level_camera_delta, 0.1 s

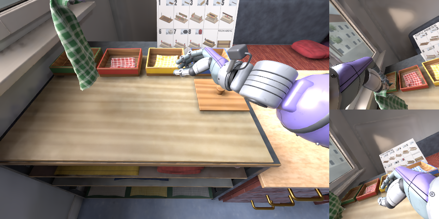R 43 237 358, -84 46 29, 27 -10 96, 24, tips 15 27 124, 21 66 125, 4 66 125, -12 67 122. L -219 80 412, -9 97 22, 36 24 -90, 0, tips 15 -38 125, 21 -50 126, 4 -50 126, -13 -48 122. Base. Head 0 50. Camera 435, 0 77 64, 100 0 0

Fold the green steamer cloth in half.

R502503490497504508501t500500500i500500500m500500500r500500500 L531489491500500500500t506454473i497526486m501514492r500500500 B500500500 E500500
